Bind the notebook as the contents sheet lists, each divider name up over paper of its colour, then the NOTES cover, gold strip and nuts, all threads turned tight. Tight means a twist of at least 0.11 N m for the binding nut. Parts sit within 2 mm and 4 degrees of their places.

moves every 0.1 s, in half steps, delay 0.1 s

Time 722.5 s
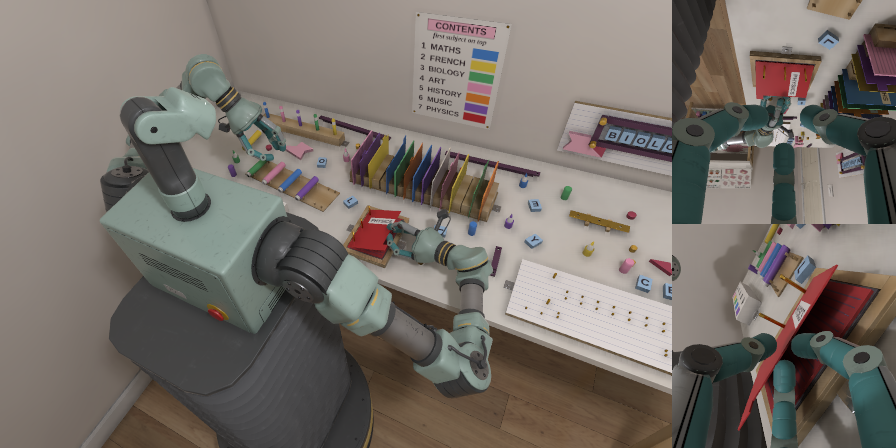C551 R519738430427524564523597490014t500485647i513508647m487508647e545714325 L445687462554582480493528596029t500523647i519489647m480489647e357679484

R535410508480500456500
R530418529477500453500
R528428547477502453500
R528436559476502451500
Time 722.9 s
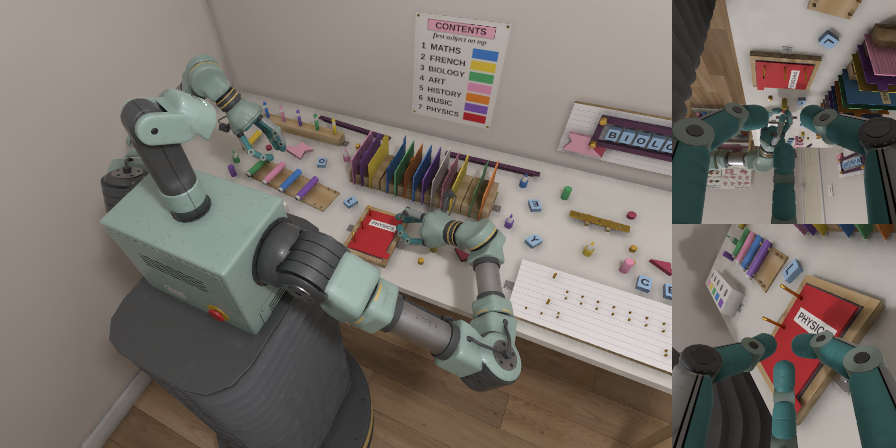C551 R525727432434547559545587480014t500485647i513508647m487508647e556701329 L445687462554582480493528596029t500523647i519489647m480489647e357679484

R528440562476502451500
R528442564476502451500
R528442564476504451500
R529446569476504451500
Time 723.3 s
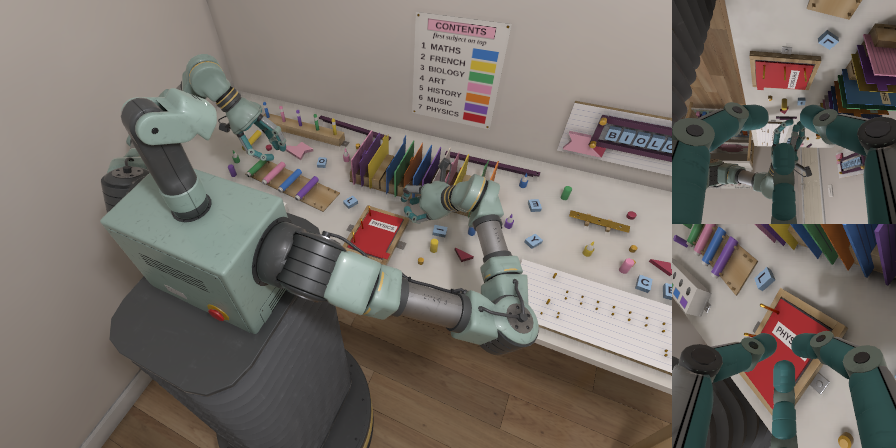C551 R530719441449569552564570470014t500485647i513508647m487508647e562693344 L445687462554582480493528596029t500523647i519489647m480489647e357679484

R531450573476502451500
R535462580476502451500
R539474587477502450500
R541484593477502450500
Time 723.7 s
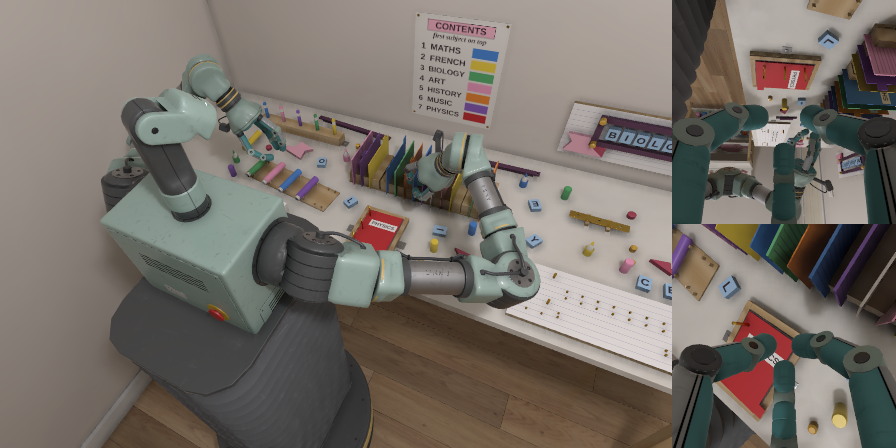C551 R536713452469585542579548461014t500485647i513508647m487508647e564684364 L445687462554582480493528596029t500523647i519489647m480489647e357679484

R543492597477502450500
R542496600477502450500
R543500597477502453500
R537516586480502458500
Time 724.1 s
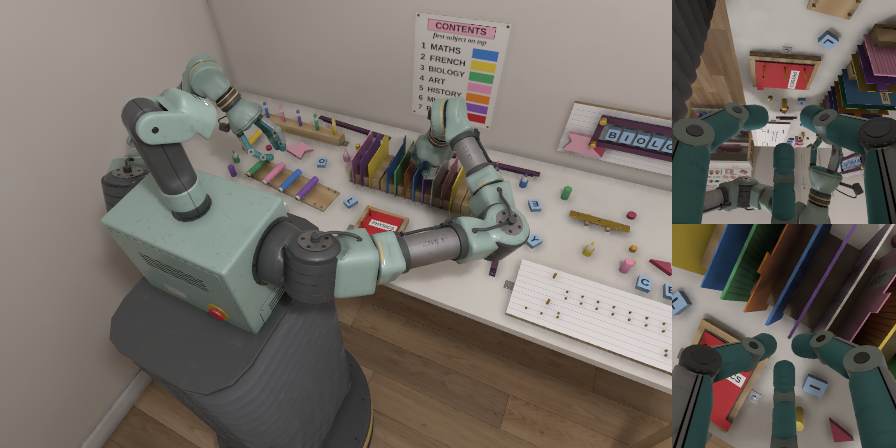C551 R543713467493595531587521456014t500485647i513508647m487508647e561674385 L445687462554582480493528596029t500523647i519489647m480489647e357679484

R532534572484500466500
R521552549489500477500
R513560529495500486500e475512537
R508558514e484522518
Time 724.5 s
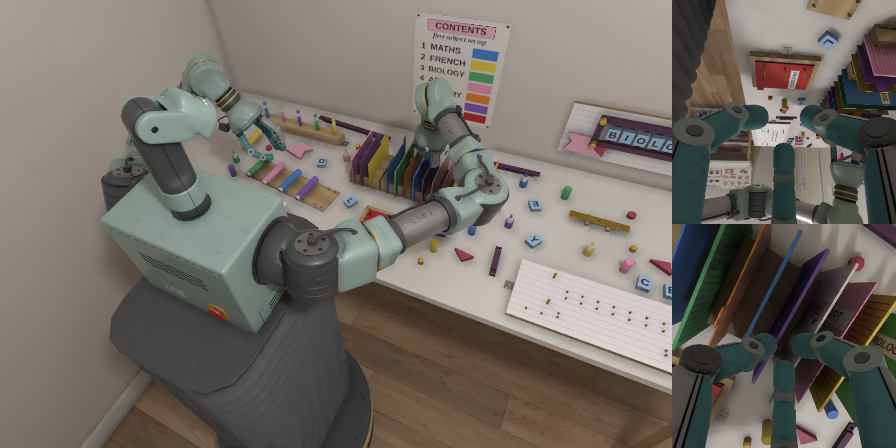C551 R548718478509597522589502454014t500485647i513508647m487508647e555671396 L444687462554582480493529596029t500523647i519489647m480489647e357679484

R504550504
R501534501
hold
hold
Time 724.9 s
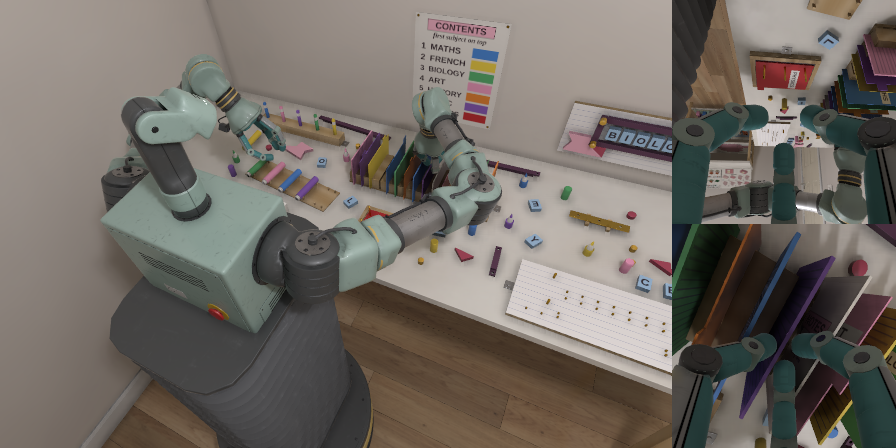C551 R549726479511597521589500454014t500485647i513508647m487508647e554674397 L444687462554582480493528596029t500523647i519489647m480489647e357679484

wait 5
R500498497m499501500
R502498496
hold
hold
hold
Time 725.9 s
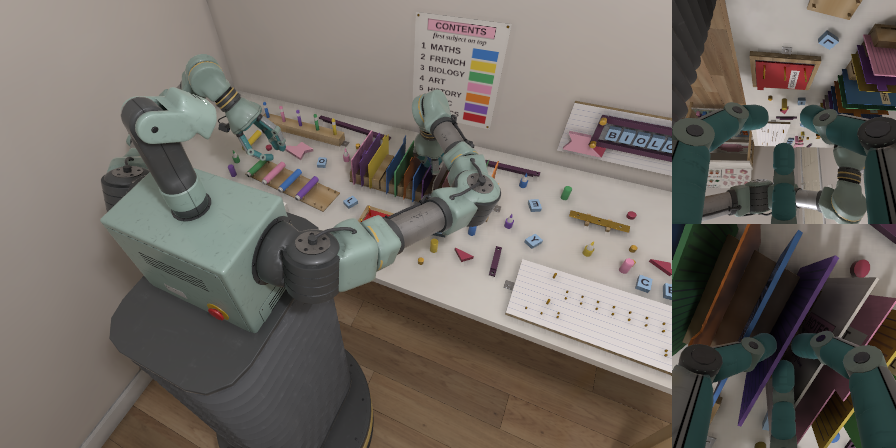C551 R549727479511597521589500454014t500485647i513508647m487507646e554674397 L444687462554582480493529596029t500523647i519489647m480489647e357679484

R500502497t500505500i496497500m503499501
R500504497
R500506497t500506500i495497500m504498500
Rt500501500i495497500m505498500
Ri495497500m501500500
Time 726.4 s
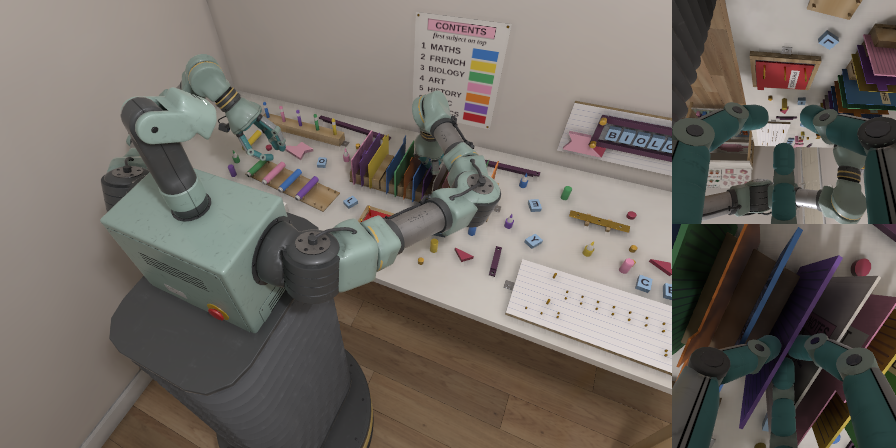C551 R550728479511597521589500454006t500489648i509506647m490506647e554675397 L444687462554582480493528596029t500523647i519489647m480489647e357679484

Ri495496499
Rt500506497i497497497m504497497
Rt500509496i493495494m508495495
Rt500512494i490493492m512493493
R500494497t500511495m510494494
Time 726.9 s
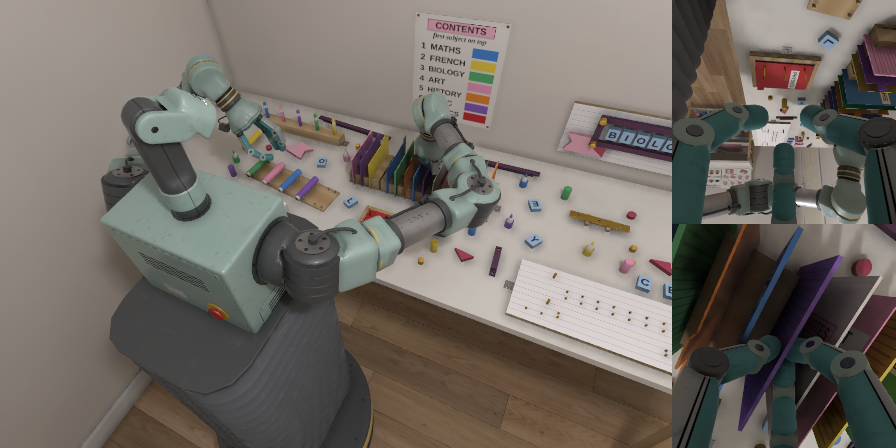C551 R550728479511597521589500454002t500489647i506505646m493505646e554675397 L444687462554582479493529596029t500523647i519489647m480489647e357679484

R500472497i491493494
R499444496
R496408493
R492380486
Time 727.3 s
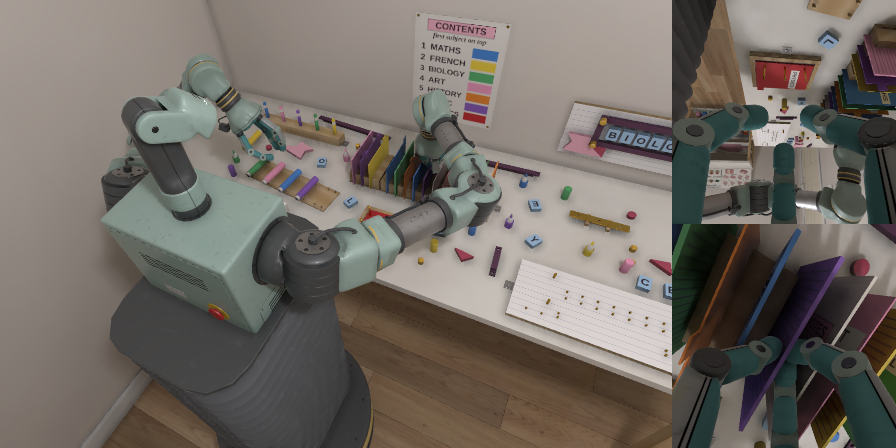C551 R550724479511597522589500454001t500490647i506505646m493505646e555671397 L445687462554582479493529596029t500523647i519489647m480489647e357679484

R486362477
R483358467501500501500
R473378454505500511500e519446471 Le500502500
R466408441511500523500e528482448
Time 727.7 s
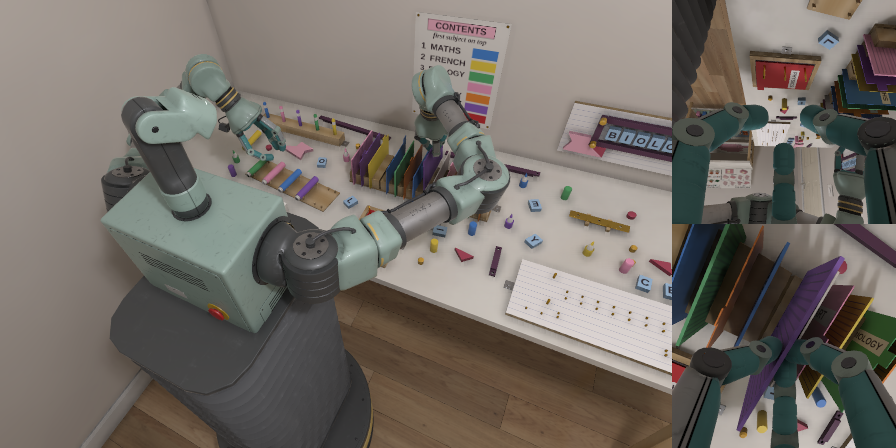C551 R548704476511597522589500454001t500490647i506505646m493505646e557659394 L444687462554582480493529596029t500523647i519489647m480489647e357679484

R459452431516500534500e534524432
R458486427520500542500e536556416
R457510425523500547500e532578409
R457518428524500549500e527588400
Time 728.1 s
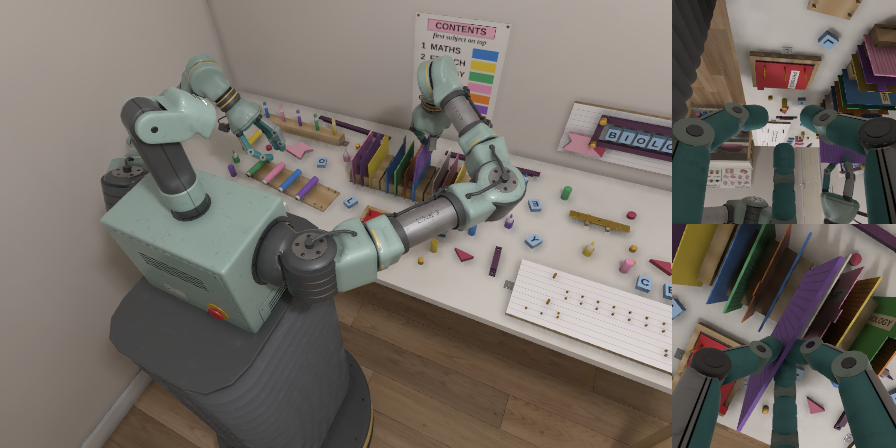C551 R541697467495595530587519455001t500490647i506505646m493505646e563665382 L444687462554582480493529596029t500523647i519489647m480489647e357680484

R455520429524500549500i492493495m508493495
R454522428524500549500
R454524428524498549500
R454524428524498549500
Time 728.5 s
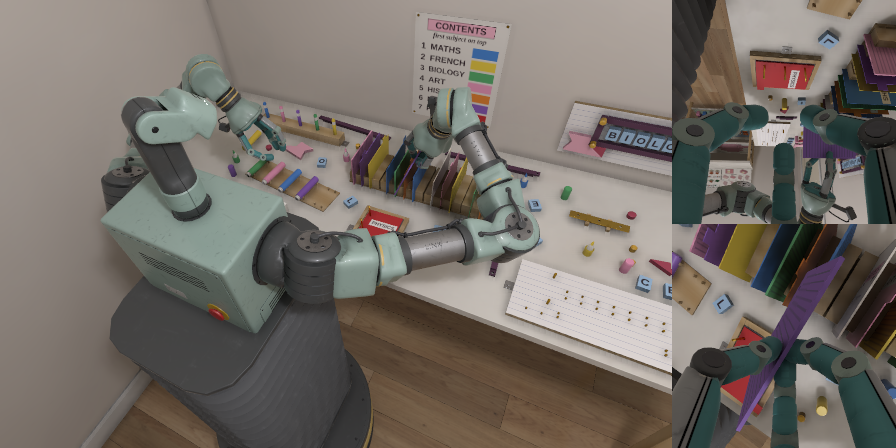C551 R534700456471586542579546460001t500490647i506505646m493505646e565678366 L445687462554582479493529596029t500523647i519489647m480489647e357679484

R457528431524500549500i491493493m509494494
R457532434526500547500
R459542442524500549500
R463550449524500549500
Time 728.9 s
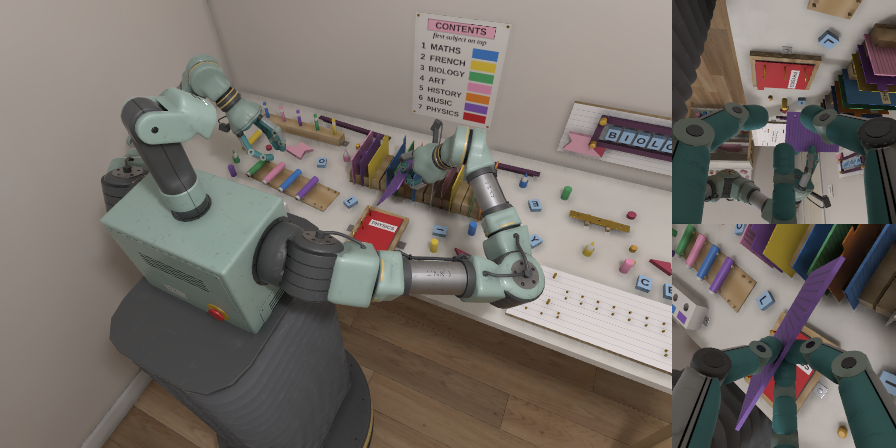C551 R527704447451570553565569468001t500490647i506505646m494505645e564688348 L445687462554582480493529596029t500523647i519489647m480489647e357679484

R467560457524500549500e460578411
R470564460524500549500
R470568460526500547500
R470568460526500547500
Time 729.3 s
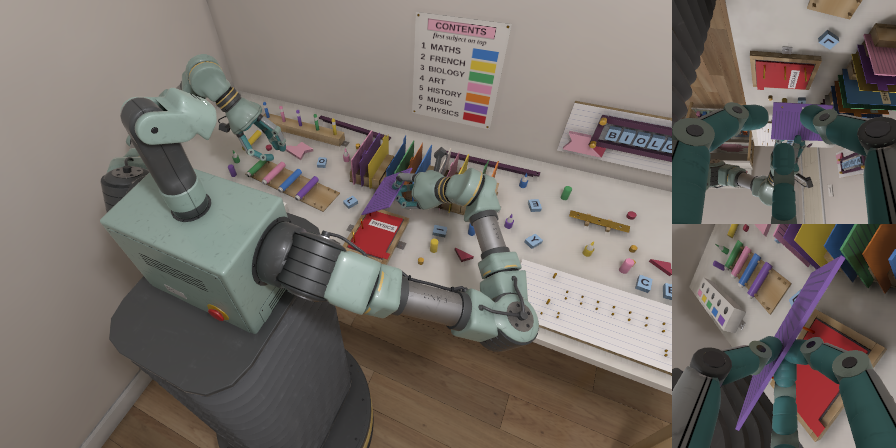C551 R521713440436548560545587478001t500490647i506505646m494505645e557700334 L445687462554582480493529596029t500523647i519489647m480489647e357679484

R470568460524500546500
R470566462523500544500
R475566468520500539500i491493494
R479564475515500530500
